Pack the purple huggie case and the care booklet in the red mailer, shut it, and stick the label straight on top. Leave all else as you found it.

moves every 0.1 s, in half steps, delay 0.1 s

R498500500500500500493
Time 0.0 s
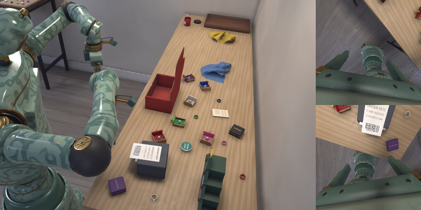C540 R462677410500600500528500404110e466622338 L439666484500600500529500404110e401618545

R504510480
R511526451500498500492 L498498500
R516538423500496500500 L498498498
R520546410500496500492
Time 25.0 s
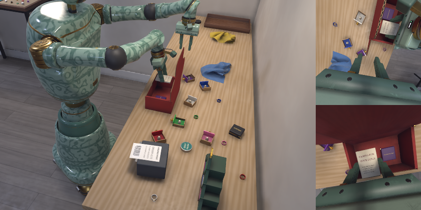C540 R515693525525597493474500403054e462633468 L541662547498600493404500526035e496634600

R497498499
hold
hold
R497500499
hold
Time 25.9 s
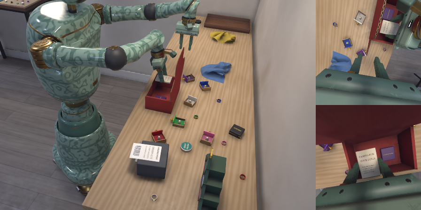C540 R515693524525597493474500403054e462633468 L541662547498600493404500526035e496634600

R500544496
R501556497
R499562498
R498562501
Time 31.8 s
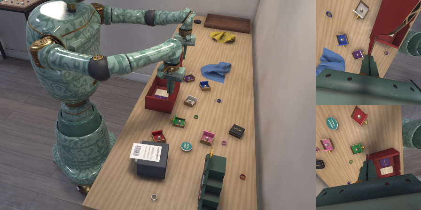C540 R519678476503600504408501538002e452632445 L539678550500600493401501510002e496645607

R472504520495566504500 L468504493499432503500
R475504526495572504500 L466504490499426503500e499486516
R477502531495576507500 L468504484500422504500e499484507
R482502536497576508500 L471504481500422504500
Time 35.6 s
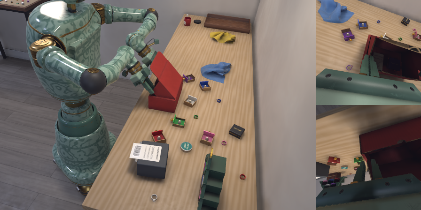C540 R501692495561577483529498596018e446639436 L515693541571568483479498402002e494648620

R467468505501498502500e491448495
R460466482505498502500e466460472
R454474447510498502505
R462480445531496505500
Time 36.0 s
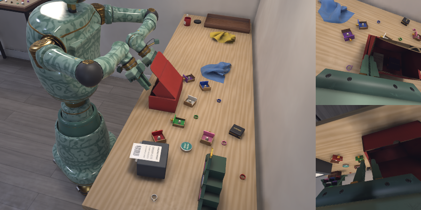C540 R496687495561578485527498596018e443630433 L515693542571568483479498402002e494648620

R477486471563492512504
R492484493582492518500
R498480505588496522504
R503478510588502526500 L498500501
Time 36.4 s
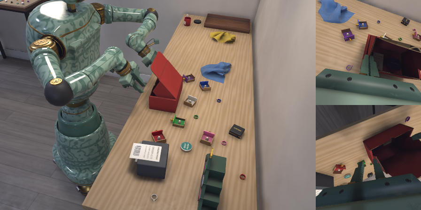C540 R489683487554581521524461589027e419640415 L515693541571568483479498402002e494648620

R504474509588504531504
R505472506587504534500
R505470506585506534504
R505468506585502534500
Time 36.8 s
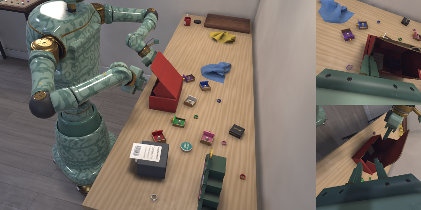C540 R490677488539562568540422548035e408650412 L515693541571568483479498402002e494648620

R506468504585498534504
R504468505586492532500
R503466505586486527500
R507472514569486518500
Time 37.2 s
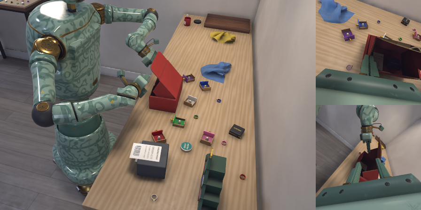C540 R491670489527517595561421497043e407662414 L515693541571568483480498402002e494648620

R512484530540490510500e530540525
R511494532518494505500
R505498520507498501500
hold
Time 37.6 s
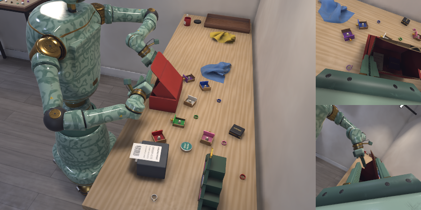C540 R493666493519486597569431477043e413672419 L515693541571568483479498402002e494648620

hold
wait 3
R499498503
hold
hold
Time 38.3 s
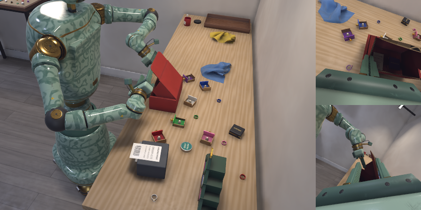C540 R493666494519485597569431476043e413672420 L515693541571568483479498402002e494648620

R502500499500498500503
R516496492500488500500
R529492486500480500500
R528492493500484500500
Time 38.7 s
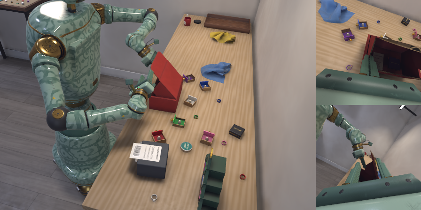C540 R495665494516485598570431478046e416672421 L515693541571568483479498402002e494648620

R520494504
R512496516
R509496527500500500493
R505498529
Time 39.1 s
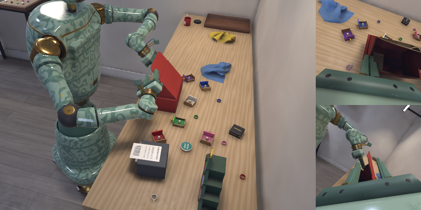C540 R500664494508485598571431483046e424671425 L515693541571568484479498402002e494648620

R503498525500500500488
R503500516
R502500508
hold
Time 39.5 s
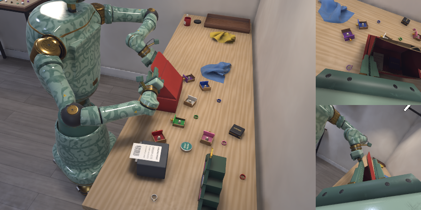C540 R501664499508485599571432484027e426672426 L515693541571568483479498402002e494648620

hold
R498498501500502500473
hold
hold
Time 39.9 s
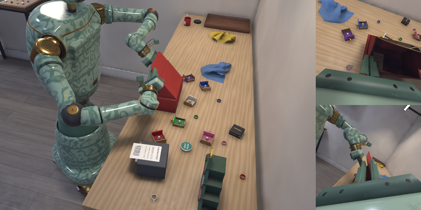C540 R501664500509485598571432483002e426672426 L515693541571568483479498402002e494648620

hold
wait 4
L500498500500500500517
hold
hold
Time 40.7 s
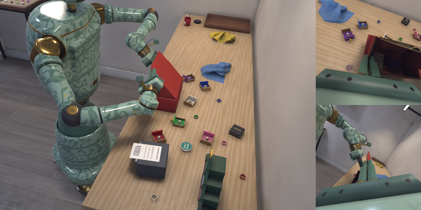C540 R501664499509485598571432483002e426672426 L515693541571568484479498402019e494648620

hold
L494494501
L487486504
L478476509
L470466512
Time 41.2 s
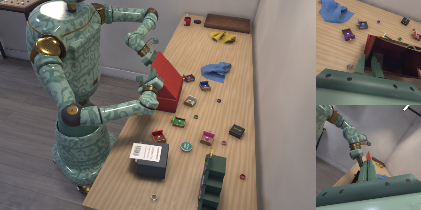C540 R501664499509485598571432483002e426672426 L514692542571568483479498402019e494647620

L478464533501504502503
L499468567504510509500
L524470573510522522515
R499500503 L543468544516538537500
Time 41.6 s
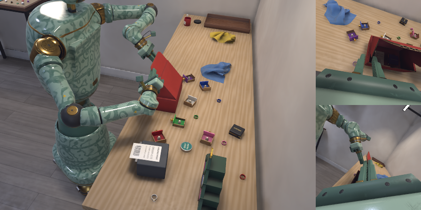C540 R501664499509485598571432483002e426672426 L510685549569570482476498403022e492643629

R500500500499498498500 L556462515517550549516
R497502499497498495500 L560456496509556556500
R496504500497500490500 L558452483499560558518
R494506501496500487500 L543458464486562558500
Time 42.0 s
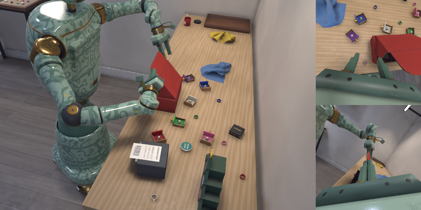C540 R501664500508485599570430484002e426672426 L521677555532591473446494416053e487638640

R491508500494500483500 L528466442473562555516
R491510500495500480500 L512482419458560551500
R492508502496500482500 L501498402448554545515e527552376
R494506501496500487500 L495506407448544534500e514564378
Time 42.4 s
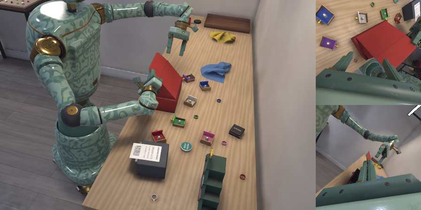C540 R499666500507487599561422485002e426673426 L528670543476585453425453453087e494640621

R496504500497500488500 L493510421450536524500e502556384
R496504500497500490500 L493512435451530519505e493536384
L484520452462522514500e489532417
L476526469475514508500
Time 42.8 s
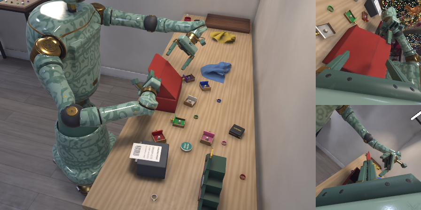C540 R498667500506488599554417487002e425674427 L528671526444554437431428500107e496650594

L482518486486508502500
L491508495494504501500
hold
L499500498500500500500
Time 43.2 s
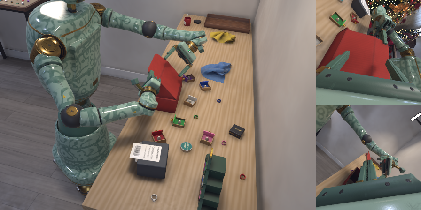C540 R498667500506488599553416487002e425674427 L524675521437543435434426514107e494655589

L500500500
hold
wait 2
L498498501
hold
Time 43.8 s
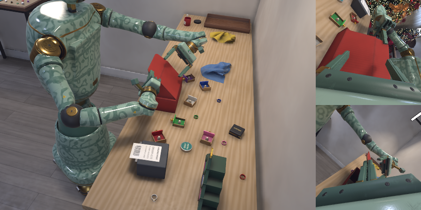C540 R498667500506488599553416487002e425674427 L524676521437543435434426515107e494655589

hold
L490510511e497530517
L481520520501502502500e495546527
L484518517501502506500
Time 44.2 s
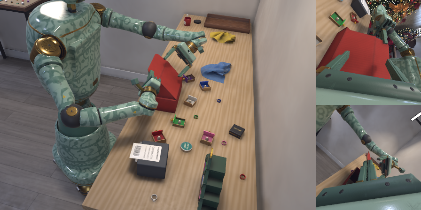C540 R498667500506488599553416487002e425674427 L523676522437543436434426515107e494658590

R498500501498500496500 L489510505502500508500
R496504502495500485500
R495510503492500470500 L494502501499500498503
R492514502489500459500 L492504502498500492500
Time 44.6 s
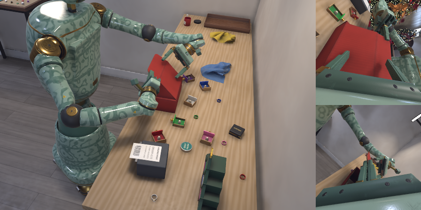C540 R498668500505489599550414488002e425674427 L521679524435541436437424514107e493662593

R490518503487500451500 L492506502498500486500
R495522503486500443500 L490506503496500482500
R496526502484500439500 L490506503495500480500
R498526501484500434500 L491508504495500480500
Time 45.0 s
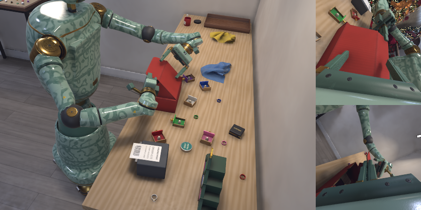C540 R497672500502496600517402496002e425675427 L520680524440546435430431516110e492666597

R503528501483500433500 L490508503494502478497
R506526499484500434500 L492510502496502478500
R508524498485502436500 L494512501496500478496
R510522497485502441500 L496512500494500478500
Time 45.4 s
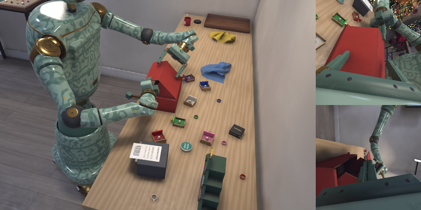C540 R497678500503506600469405507002e425676428 L518682524448554433419445519107e491671602

R512518497486500447500 L496510500495500480495
R512514497490500456500 L498508501497500484500
R510510497492502464500 L498508501498500487496
R505506497495502480500 L500506500498500492500
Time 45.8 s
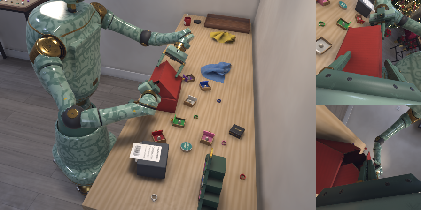C540 R499682500507514599435425515002e425677429 L518684524457558431411459520098e488676605

R502500499497502493512 L500504500498500496500
R498496501
R496496500
R495498494500500500500
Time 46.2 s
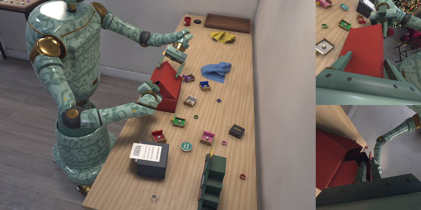C540 R500683500509515598429432517014e425678429 L518685524460559430409463521094e488677605

R494500483 L500500500502500499497
R492500469
R488498457 L500502500499500498497
R487498455 L497508499498500492500
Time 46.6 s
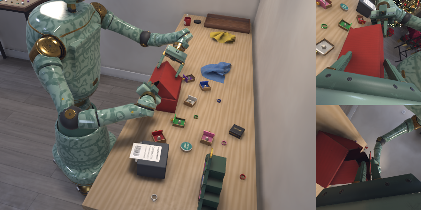C540 R499683496509515598429432517014e423677427 L518685524460560431409463521093e488677605

R490498460 L496512500498500486494
R496500478 L498512501497500484500
R499500494 L502514499498500486492
L504512500498500487500
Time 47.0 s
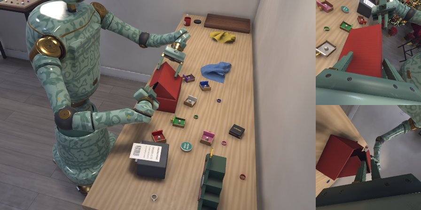C540 R497683488509515598428432517014e420675424 L518686524465561429407472522086e486680606

L503514501499500489492
R500498500 L502512499499500489500
L502512499497500490496e489518496
L500514500497500488500
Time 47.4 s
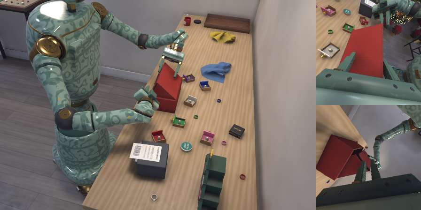C540 R497683488509515598429432517014e420675424 L518688524471563428404481522073e485682607

L498514501498498486500
L496516502498498486500
L494514501498500486500
L492514502499500489500
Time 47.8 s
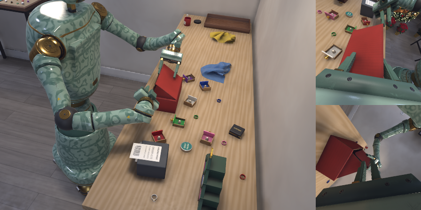C540 R497682488509515598429432517014e420675424 L518690524478563426403492522071e482687608

L492512502500500491505
L492512502
L494508501499500498500
hold
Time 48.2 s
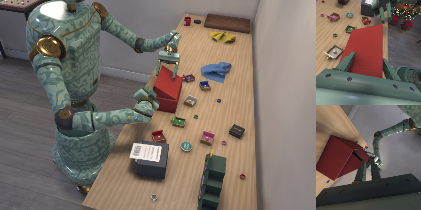C540 R497682488509515598429432517014e420675424 L517692525483564425403500522078e479690609

L498506501
hold
hold
L489502501507500519519
L480498501511502537500
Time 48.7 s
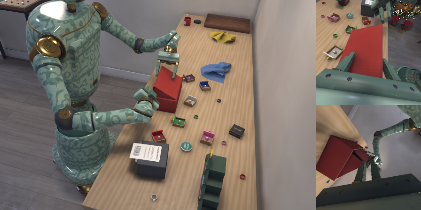C540 R497682488509515598429432517014e420675424 L516692525483563425403501522077e479691609

L487494500511502541500
L497492499510500540500
L502492499509500533500
R497500495499502503503 L504496498507500528500
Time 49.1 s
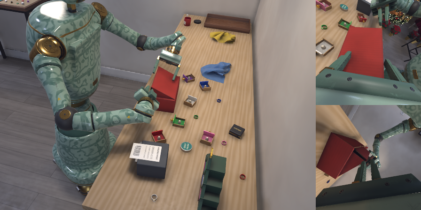C540 R497683488509515598429432517014e420675424 L514691525468562429405477522097e484684608

R492500469501512511500 L508508498
R484500439503522521500 L510520497501502502480
R478502417506528526500 L507528497498502483500
R477502407508532530505 L510540497496498469476e476538501
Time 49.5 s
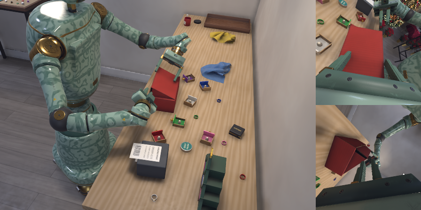C540 R495683481516516597436426522017e414674421 L516690524459558430410463522086e486681606

R478502404508534530500 L505532497492498460500e467550505
R475500406509532527500 L496524500492500455500
R474500404512530525500e438464477 L492520502493500461500
R475502403515530526505 L498516501493498472500
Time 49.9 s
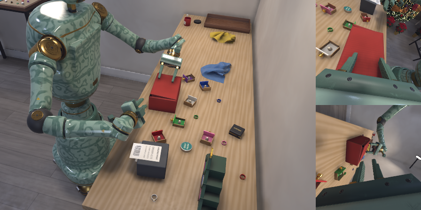C540 R490683460536515592460413530022e398669414 L517697524477564427403492523062e480690607

R475502403515530526500 L501510502497500484500
R476502403514530524500 L499508503502500495497
R477502402516532523500 L501488506510492502500
R477502402519532522505 L502464513518482509494
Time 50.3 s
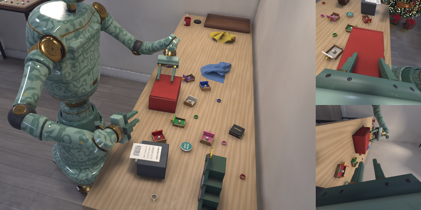C540 R484683439554515583485405527027e386661411 L516697524485563424403504523060e476694608

R474500404521532521500 L500456529531462523500
R474500404521532521503 L499466545544442532495
R475504406523532520500 L500470555548432535500e540420541
R477512411524530517500 L502470559546426531494e537414535
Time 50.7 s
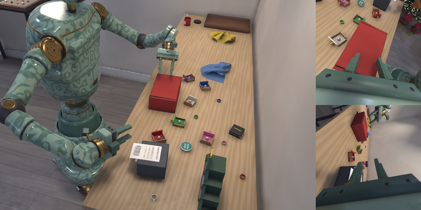C540 R480683420568513572504401515035e379655410 L517691528492575434401490501049e484683615

R484526439517520512500 L501468562543420526500e534406535
R491534473507510505500 L499468563541418520495e529400533
R498526492502504504500 L501468562537416513500e522398523
R499512498 L501468557535416508496e517400512
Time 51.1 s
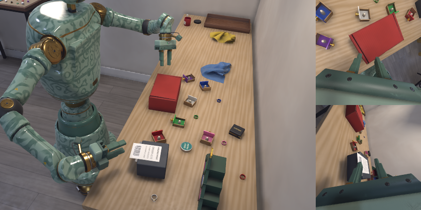C540 R476688403579512560516401498035e378655410 L517683543506594465427481435038e491663623

R500502500500500500500 L500474547528426502500
L501480535521442499500
L501488520513466498500
L498494510504486500500
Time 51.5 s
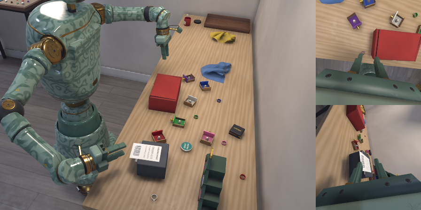C540 R476690403579512559517401498035e378656410 L517678552516598490468496405034e493644625

L497498504502496499500
L498498501500498500500
R498500501
L500500500
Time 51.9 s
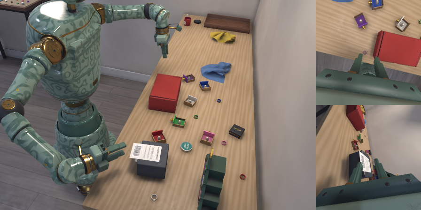C540 R476690403579512559517401498035e378656410 L517677555518598496479500402034e493642625

hold
hold
R495510494500500496500
R493522490498500492500
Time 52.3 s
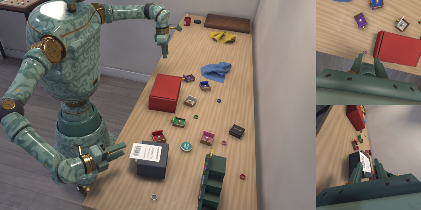C540 R476690403580512559516401498035e378656410 L518677554517598496479500402034e493642625

R501532497499500489500
R511534508498500487500
R521524516497500490500
R528512522500500496497
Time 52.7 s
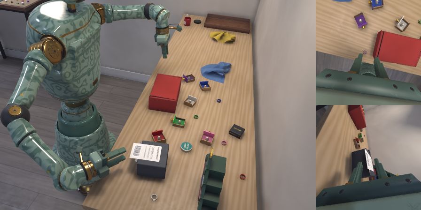C540 R477697403580506559508400499035e381663411 L517677554517598496479500402034e493642625

R528504522
R522500518500500500467
R511496510
hold
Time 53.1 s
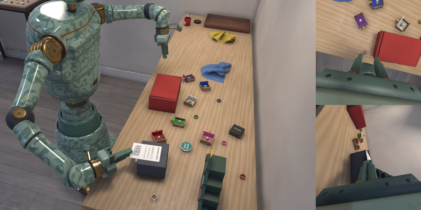C540 R482698407580505559507400499000e384666412 L517677554517598496479500402034e493642625

R501496502
R501496502
R501496502
hold
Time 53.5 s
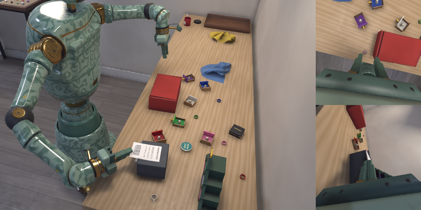C540 R482697407580505559507400499000e384666412 L517677554517598496479500402034e493642624

hold
R501484502
R501468502
R496456502
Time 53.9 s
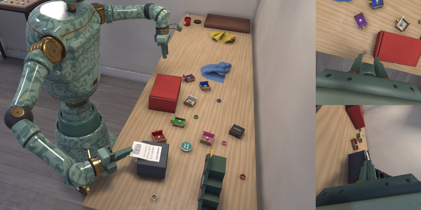C540 R483695407580505559507400499000e383665412 L517677554517598496479500402034e493642625

R492450502
R489448501
R487448504
R484454523
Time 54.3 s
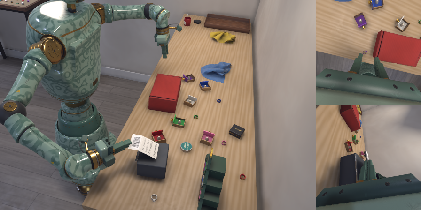C540 R481685407580505559507400499000e379658410 L517677554517598496479500402034e493642625

R487462546
R503478565499500498500
R517496576
R523506580
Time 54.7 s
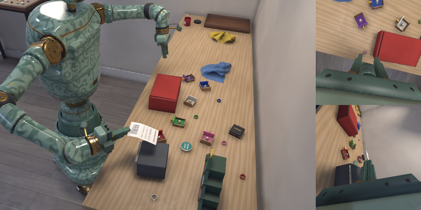C540 R480678418580505559507400499000e374648409 L517677555517598496479500402034e493642625

R525506579500502500500
R523506580
R522506583
R524504582
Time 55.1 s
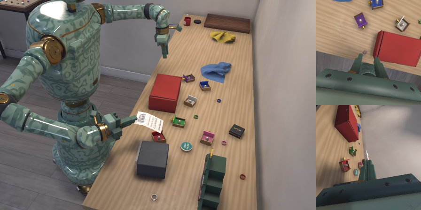C540 R486680436581505558507400499000e374650409 L517677554517598496479500402034e493642625

R523502580
R521500581
R520500583500502500500e521532503
R520500583e527534505
